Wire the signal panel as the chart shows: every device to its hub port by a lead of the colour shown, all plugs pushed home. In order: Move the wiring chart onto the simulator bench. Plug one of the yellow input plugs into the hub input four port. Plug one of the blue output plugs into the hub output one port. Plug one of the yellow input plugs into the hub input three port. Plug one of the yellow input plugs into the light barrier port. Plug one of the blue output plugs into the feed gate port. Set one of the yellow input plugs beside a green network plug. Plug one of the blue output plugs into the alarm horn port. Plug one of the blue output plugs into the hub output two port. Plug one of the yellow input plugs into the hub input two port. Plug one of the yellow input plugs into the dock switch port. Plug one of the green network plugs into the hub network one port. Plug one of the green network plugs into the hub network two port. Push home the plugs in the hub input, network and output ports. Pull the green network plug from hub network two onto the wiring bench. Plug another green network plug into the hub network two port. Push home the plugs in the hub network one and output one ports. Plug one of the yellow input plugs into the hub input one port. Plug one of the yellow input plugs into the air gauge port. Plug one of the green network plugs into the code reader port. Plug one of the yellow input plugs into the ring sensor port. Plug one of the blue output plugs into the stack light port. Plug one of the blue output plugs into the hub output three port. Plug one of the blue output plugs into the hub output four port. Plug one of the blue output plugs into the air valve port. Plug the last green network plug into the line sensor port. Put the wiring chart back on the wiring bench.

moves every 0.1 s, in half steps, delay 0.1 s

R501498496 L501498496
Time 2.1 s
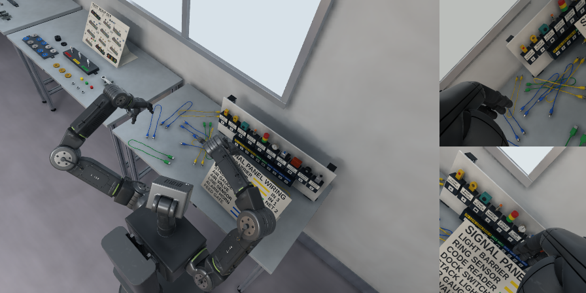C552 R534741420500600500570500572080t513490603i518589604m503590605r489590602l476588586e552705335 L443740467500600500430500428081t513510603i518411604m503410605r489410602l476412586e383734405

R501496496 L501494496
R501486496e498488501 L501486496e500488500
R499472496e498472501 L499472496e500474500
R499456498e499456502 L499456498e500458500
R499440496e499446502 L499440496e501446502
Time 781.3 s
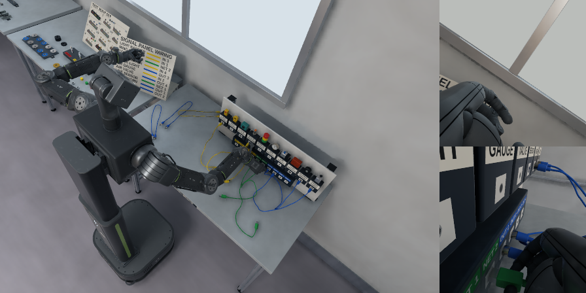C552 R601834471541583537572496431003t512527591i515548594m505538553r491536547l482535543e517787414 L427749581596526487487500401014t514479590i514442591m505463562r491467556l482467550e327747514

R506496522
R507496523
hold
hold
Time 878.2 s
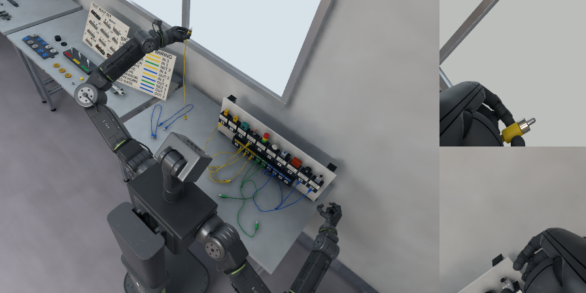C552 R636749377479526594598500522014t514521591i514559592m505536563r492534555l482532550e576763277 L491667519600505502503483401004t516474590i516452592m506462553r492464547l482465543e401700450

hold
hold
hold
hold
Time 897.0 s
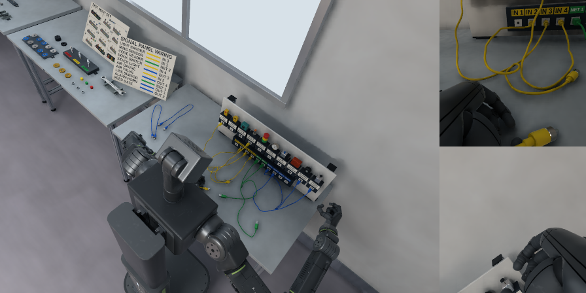C552 R637749377479526594598500522014t514521591i514559592m505536563r492534555l482532550e576763277 L519847443557581486477500403010t514476591i515445592m505463558r492466552l482467547e430778458

L497500500r500500502l500500502
hold
Lr500500502
hold
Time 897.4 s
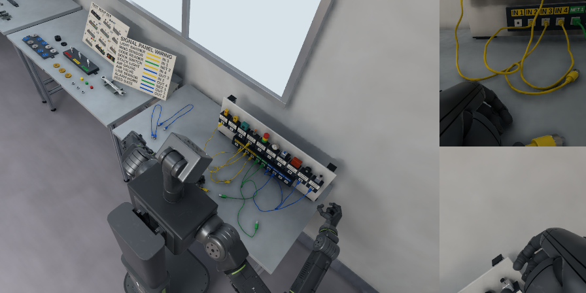C552 R637749377479526594598500522014t514521591i514559592m505536563r492534555l482532550e576763277 L519847443557581486477500403014t514479590i514442591m505464562r492466554l482467550e430778458

hold
hold
hold
L497496500
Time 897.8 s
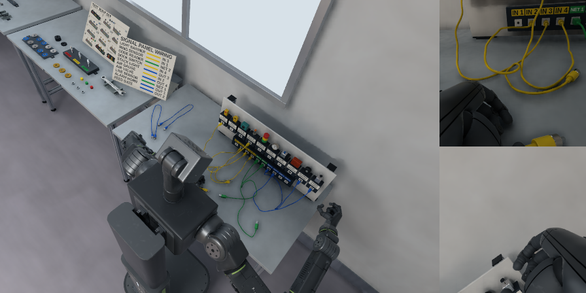C552 R637749377479526594598500522014t514521591i514559592m505536563r492534555l482532550e576763277 L519847443557581486477500403014t514479590i514442591m505464562r492466555l482467550e430778458

L497484500500498500500
L492470500500494500500
L482462500500490500500
L470464503500486500500
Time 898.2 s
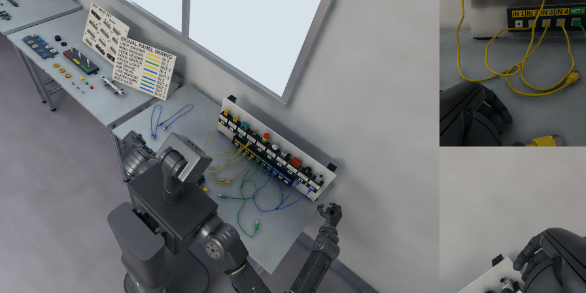C552 R637749377479526594598500522014t514521591i514559592m505536563r492534555l482532550e576763277 L519845443557581487477500403014t514479590i514442591m505464562r492466555l482467550e429778458

L473474503
hold
hold
hold
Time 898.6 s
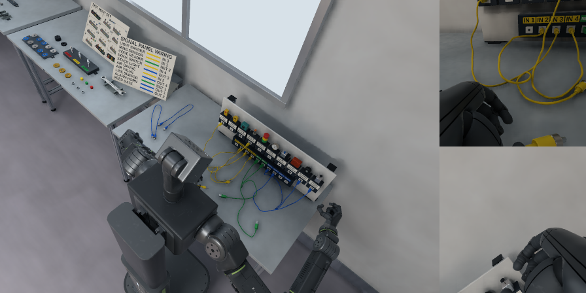C552 R637749377479526594598500522014t514521591i514559592m505536563r492534555l482532550e576763277 L516840444558581490483500401014t514479590i514442591m505464562r492466555l482467550e426776458

hold
hold
hold
hold
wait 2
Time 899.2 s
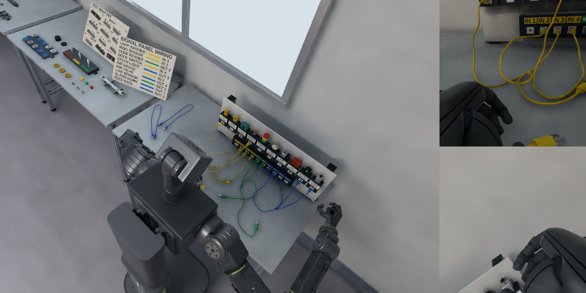C552 R637749377479526594598500522014t514521591i514559592m505536563r492534555l482532550e576763277 L515840444558581490483500401014t514479590i514442591m505464562r492466555l482467550e426776458

hold
L499498501489500502500t500503500i500497500
L500498506476500503500t499509501i499492500
L502496509466500504500t499511501i499489500
L504494510462500505500t499510500e499464523
L504494510460500506500t499507500e500462524
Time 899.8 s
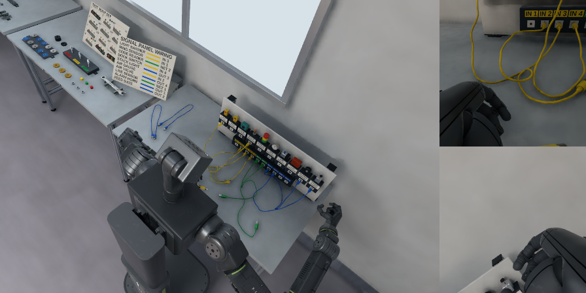C552 R637749377479526594598500522014t514521591i514559592m505536563r492534555l482532550e576763277 L516840444557581483484491402025t513487591i513435592m505463562r492466555l482467550e425774459

L504494510460500506500t499504499
L502496509464500505500t500501500
L501496507471500504500
L500496503481500503500t500499500
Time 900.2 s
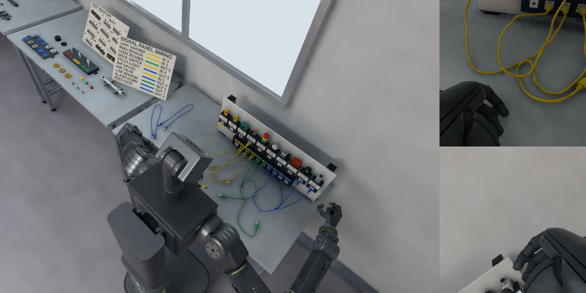C552 R637749377479526594598500522014t514521591i514559592m505536563r492534555l482532550e576763277 L516840445554577467484470406034t512493591i513430591m505463562r492466555l482467550e425769463

Lt500498500
hold
hold
hold
